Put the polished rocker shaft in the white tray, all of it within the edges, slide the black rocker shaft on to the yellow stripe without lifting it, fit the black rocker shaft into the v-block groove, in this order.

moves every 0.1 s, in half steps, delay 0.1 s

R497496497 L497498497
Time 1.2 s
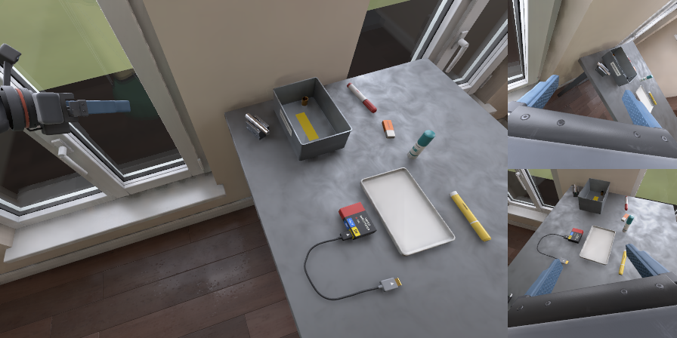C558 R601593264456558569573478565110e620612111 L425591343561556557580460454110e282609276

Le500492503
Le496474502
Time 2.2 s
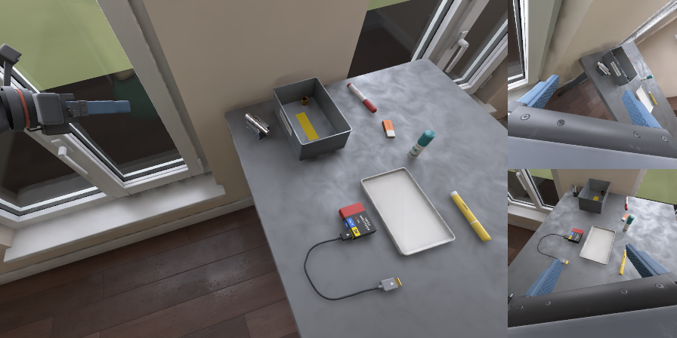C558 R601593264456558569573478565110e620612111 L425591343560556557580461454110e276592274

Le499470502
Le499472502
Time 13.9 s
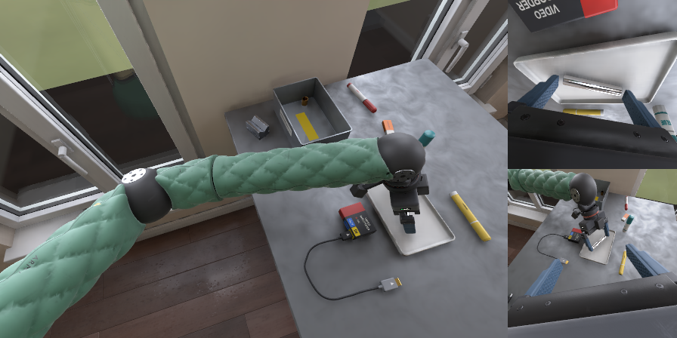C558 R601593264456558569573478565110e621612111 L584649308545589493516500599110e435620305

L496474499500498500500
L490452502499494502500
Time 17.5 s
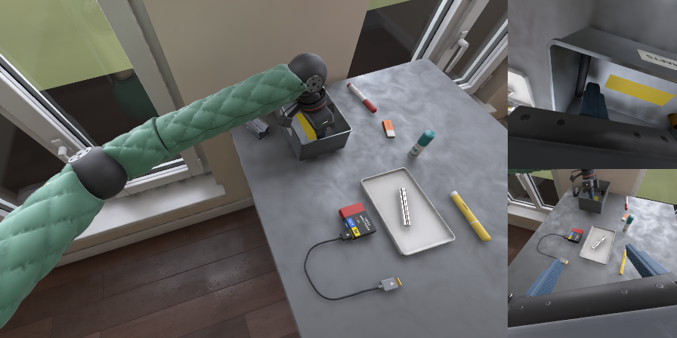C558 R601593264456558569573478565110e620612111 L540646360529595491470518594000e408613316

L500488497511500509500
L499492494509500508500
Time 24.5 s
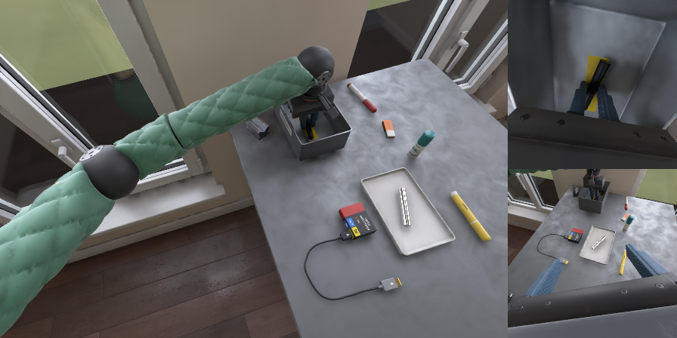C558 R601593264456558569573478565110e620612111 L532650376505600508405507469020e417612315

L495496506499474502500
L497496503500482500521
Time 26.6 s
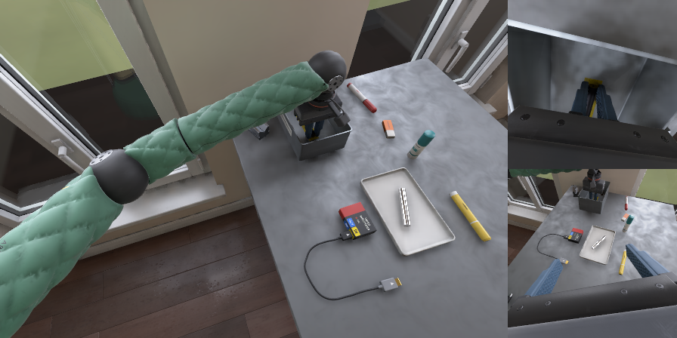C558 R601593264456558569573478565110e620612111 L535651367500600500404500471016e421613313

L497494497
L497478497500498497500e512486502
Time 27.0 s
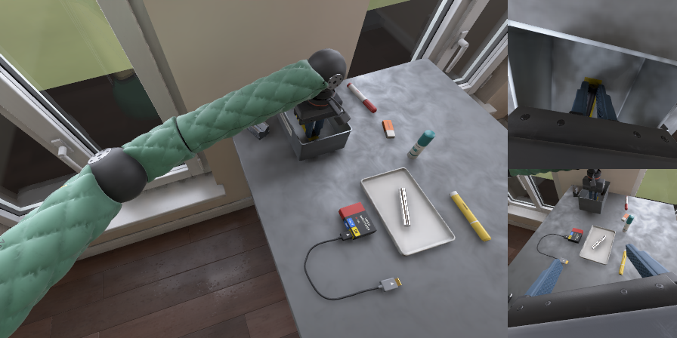C558 R601593264456558569573478565110e620612111 L535647367501600500405501469015e420611314

L488410498505488491500
L466410498509482486500
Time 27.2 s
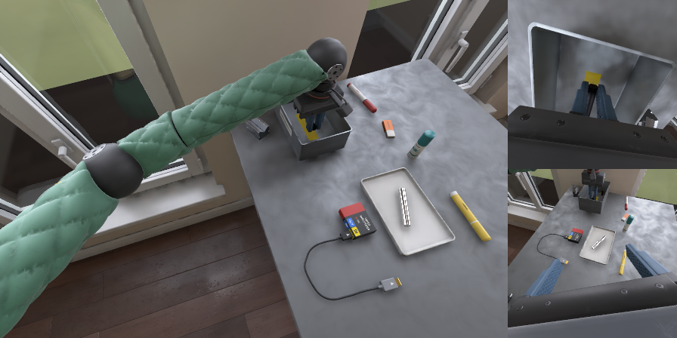C558 R601593264456558569573478565110e620612111 L534638367504600502406505466015e418609315

L438424496510478482500
L413454496510476482500e403524514
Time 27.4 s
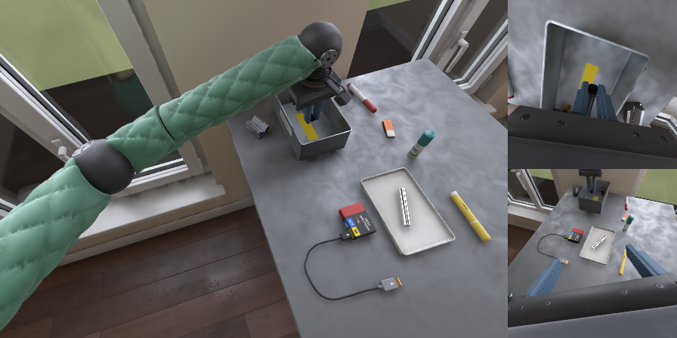C558 R601593264456557569573478565110e620612111 L531632367508599506409510461015e415608316

L403478496510476482500e393534508
L404504494510476482500e395548499
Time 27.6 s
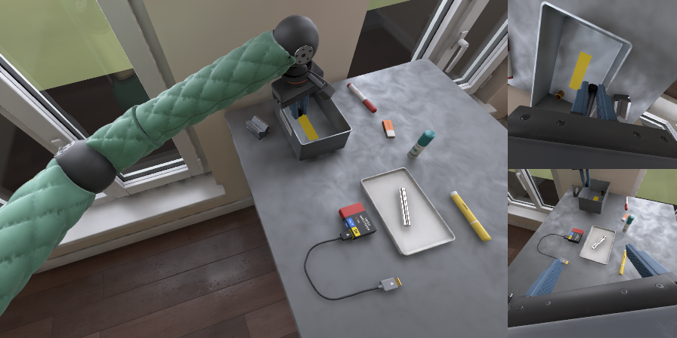C558 R600593264456558569573478565110e620612111 L519628367516598512415520451015e397613319

L411518495508476484500e404554491
L429538496507478485500e420556484
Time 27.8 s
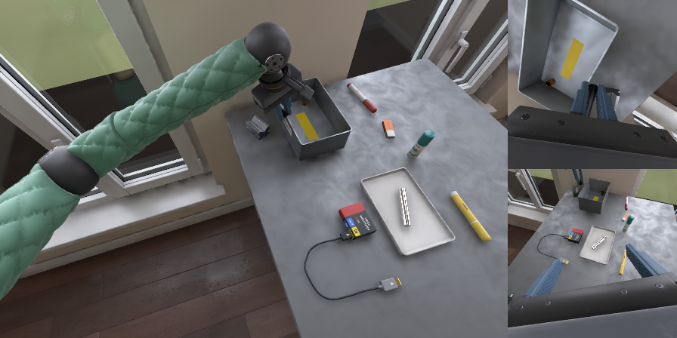C558 R601593264456558569573478565110e620613111 L509630366521596516421527445015e385618318

L450548498507484488500e443552482
L472548500505488491500e467542483
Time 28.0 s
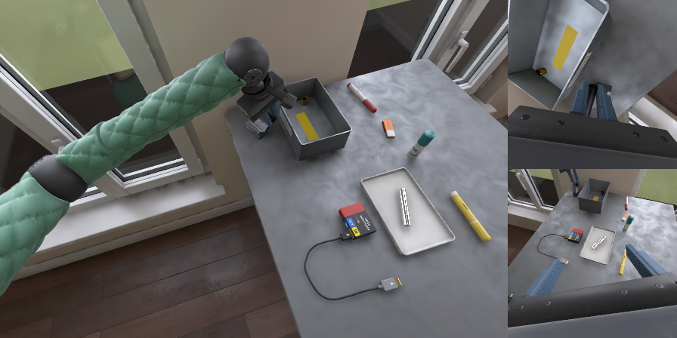C558 R601593264456558569573478565110e620612111 L505633366524595519425531441015e381621317

L488538498
L498518499501498498500
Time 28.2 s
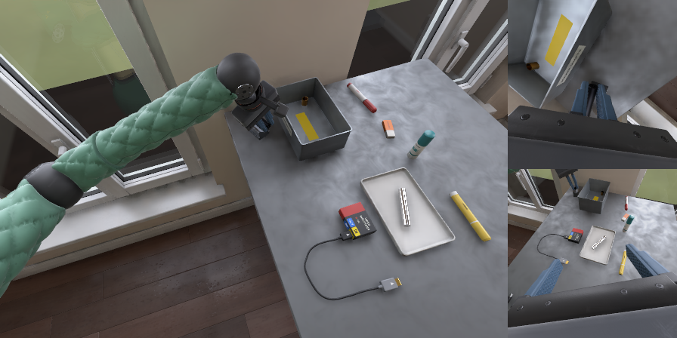C558 R601593264456558569573478565110e620612111 L503639366526594521428534439015e375626315

hold
hold
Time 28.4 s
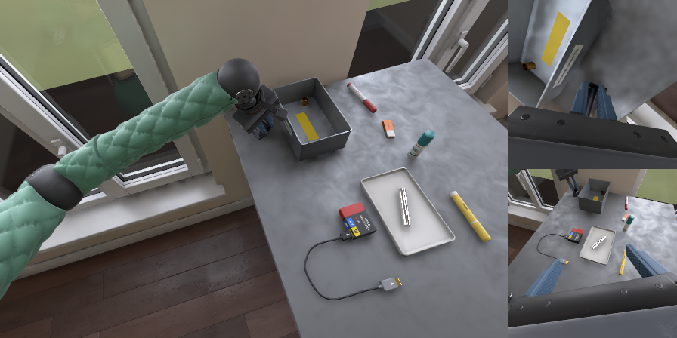C558 R601593264456558569573478565110e620612111 L503641366526594522429534439015e375628314

L496494499
hold
hold
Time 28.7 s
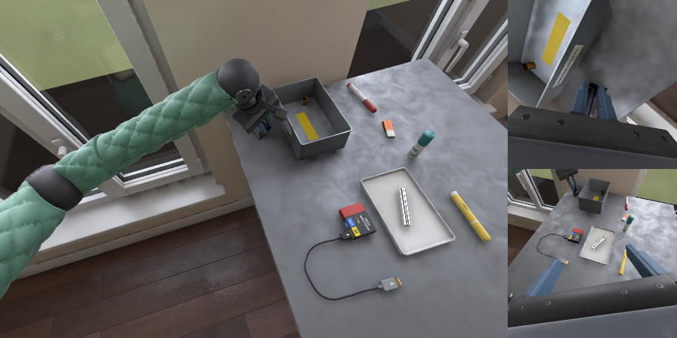C558 R601593264456558569573478565110e620612111 L502641366526594522429534439015e374628314

L498504499
L498510499
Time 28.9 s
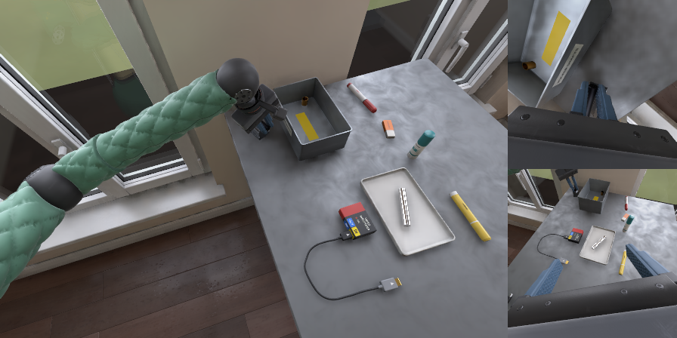C558 R601593264456558569573478565110e620612111 L502641366526594522428534439015e375628314

L498514499
L498512499
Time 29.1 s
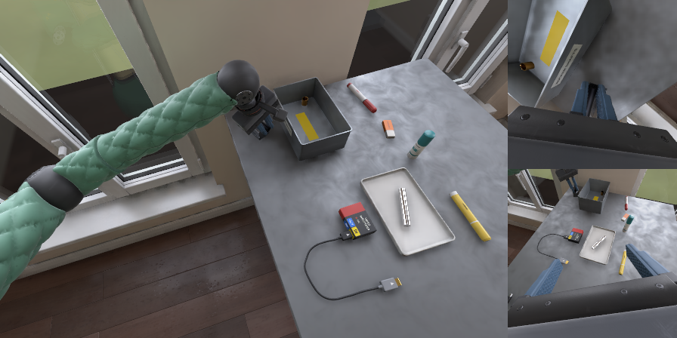C558 R601593264456558569573478565110e620612111 L502642366526594522428534439015e374628314

L497512497
L497510497
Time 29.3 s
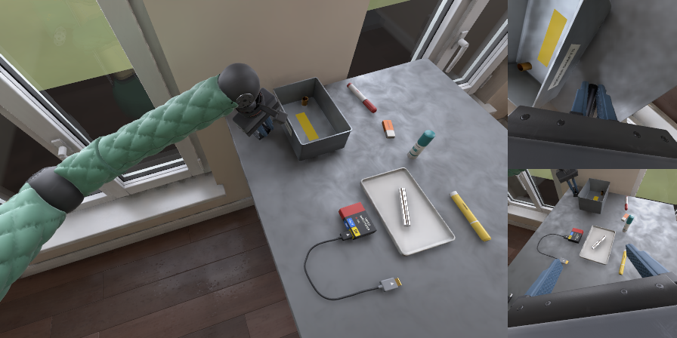C558 R601593264456558569573478565110e620612111 L503644366526594522428534439015e374629314

L498506499
L498500499
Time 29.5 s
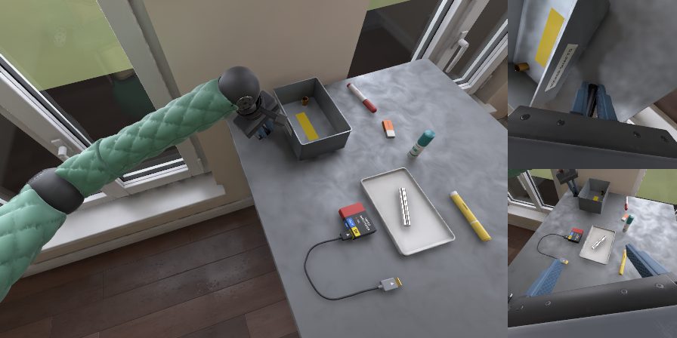C558 R601593264456558569573478565110e620612111 L502646366526594522428534439015e374630313

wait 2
L498500499500498500525
hold
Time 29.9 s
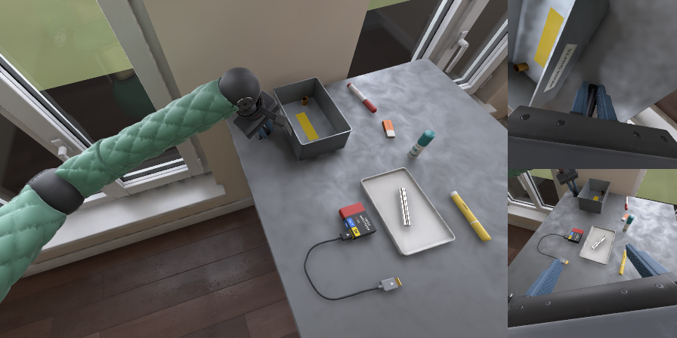C558 R601593264456558569573478565110e620612111 L502646366526594522429534439015e374630313

hold
hold
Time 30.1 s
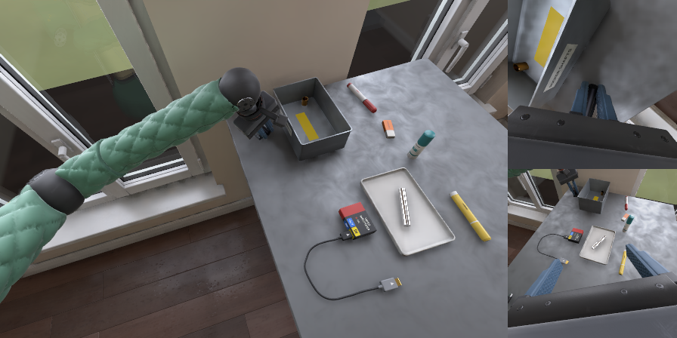C558 R601593264456558569573478565110e620612111 L503646366526594522429534438025e374630313

hold
hold
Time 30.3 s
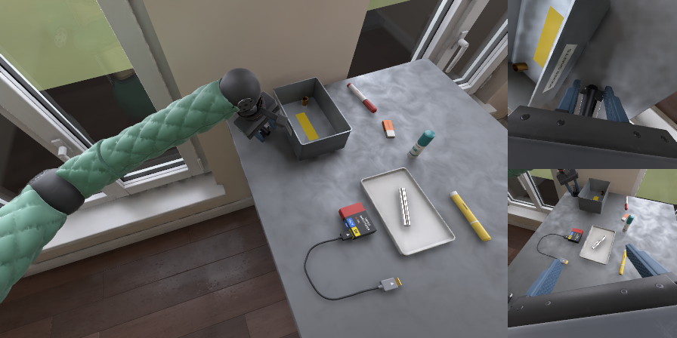C558 R601593264456558569573478565110e620612111 L503646366526594522429534438040e374630313

L495486496
L492472494
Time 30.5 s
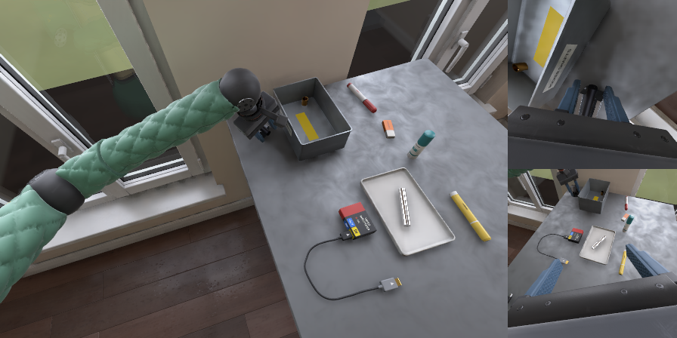C558 R601593264456558569573478565110e620612111 L502645366526594522429534438040e374630313

L490454490
L490440484e504474511
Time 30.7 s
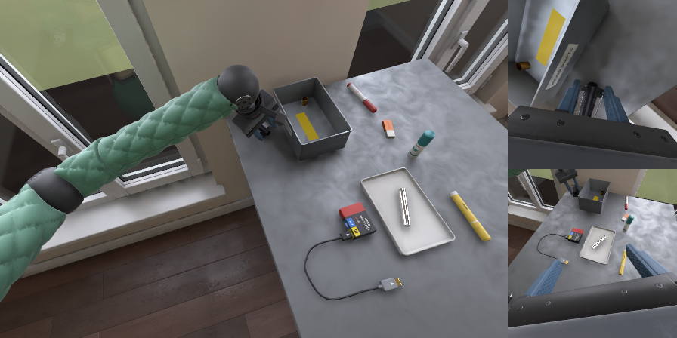C558 R601593264456558569573478565110e620612111 L502641365526594522429534438040e374629314

L491428477501500498540e503470513
L490416468501500498540e506468512
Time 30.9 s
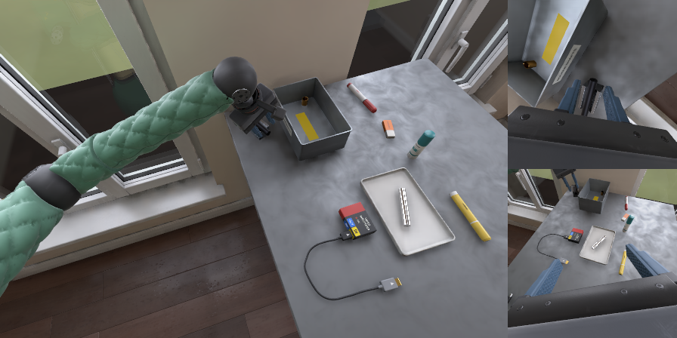C558 R601593264456558569573478565110e620613111 L501634363526594523429535438040e373625315

L489416466500502500540
L489418466500500500540
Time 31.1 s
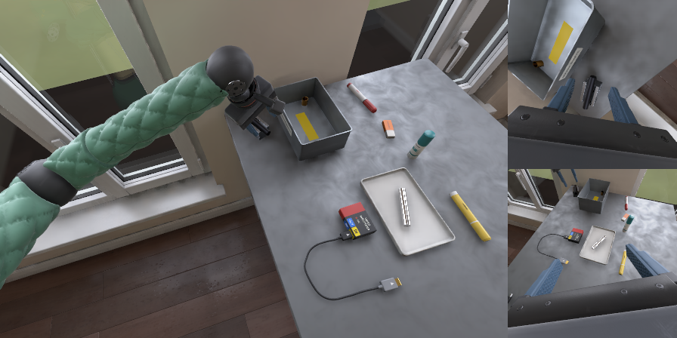C558 R601593264456558569573478565110e620612111 L500627360526594523429535439070e373624316

L491436470499500502530
L493452477
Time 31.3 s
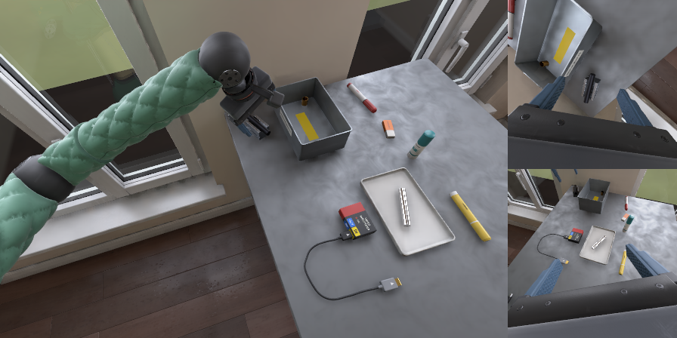C558 R601593264456558569573478565110e620612111 L499620357526594523429535439101e373621317

L496472486
L497486495
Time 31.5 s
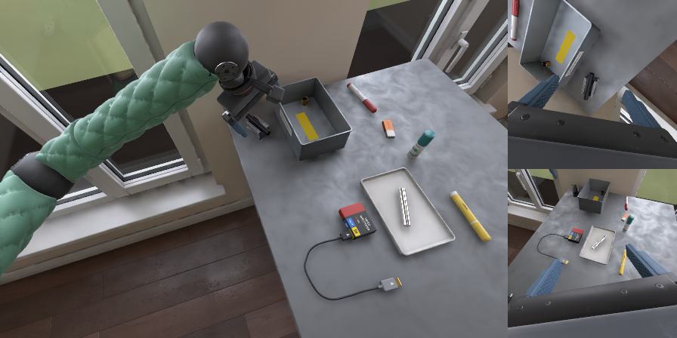C558 R601593264456558569573478565110e620612111 L499615355526594522429534439110e374618318

hold
hold
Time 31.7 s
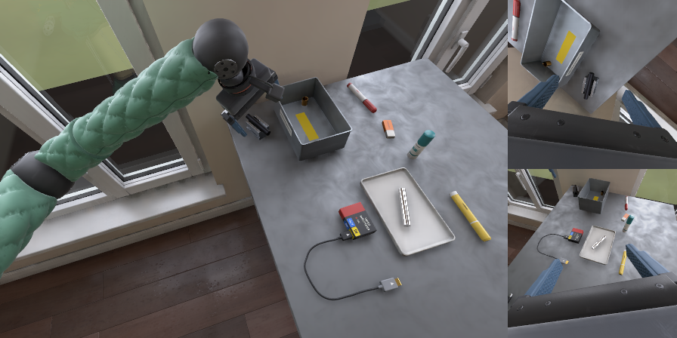C558 R601593264456558569573478565110e620612111 L499615355526594522429534439110e374618318

hold
hold
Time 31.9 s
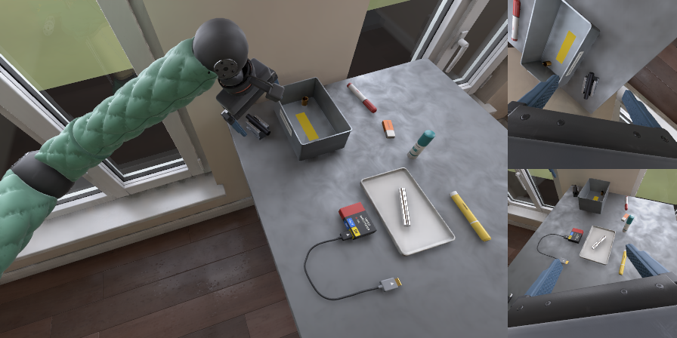C558 R601593264456558569573478565110e620612111 L499615355526594522429534439110e374618318

hold
hold
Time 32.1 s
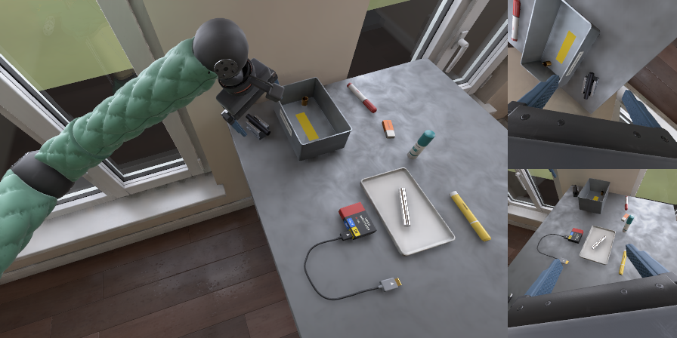C558 R601593264456558569573478565110e620612111 L499615355526594522429534439110e374618318

hold
hold
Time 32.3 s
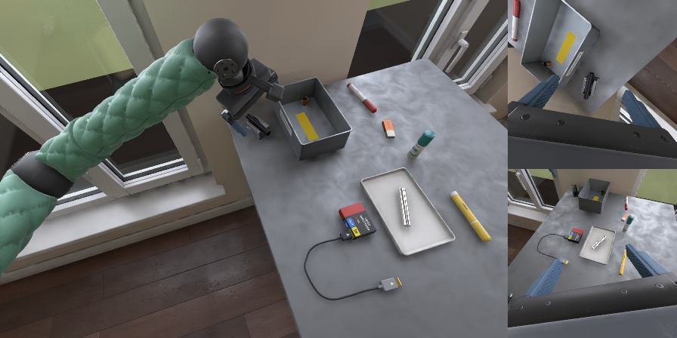C558 R601593264456558569573478565110e620612111 L499615355526594522429534439110e374618318

hold
hold
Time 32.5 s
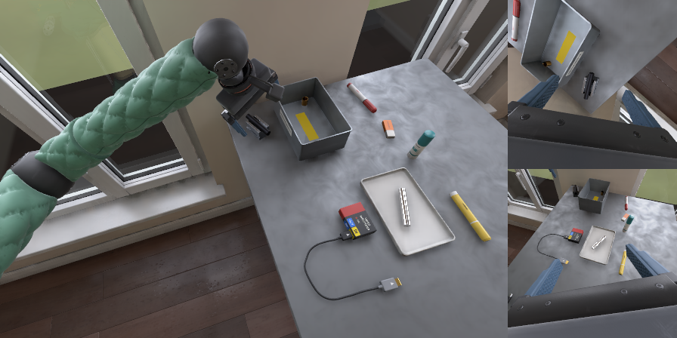C558 R601593264456558569573478565110e620612111 L499615355526594522429534439110e374618318

done
